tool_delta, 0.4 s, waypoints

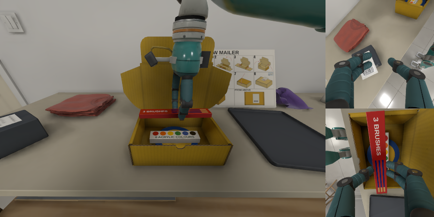R 46 132 242, -1 100 0, -1 0 100, 25, tips 0 -21 145, 12 21 146, -12 22 146. L -436 60 161, 41 77 50, 55 23 -80, 36, tips 0 27 146, 12 -26 146, -12 -25 146. Base. Head 0 28. Camera 1059, 0 47 88, 100 0 0

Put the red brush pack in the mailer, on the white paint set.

R506504500500500500486t500509497i500494498m500493498 L500500500500500500501t500500499i500500500m500500500 B500500500
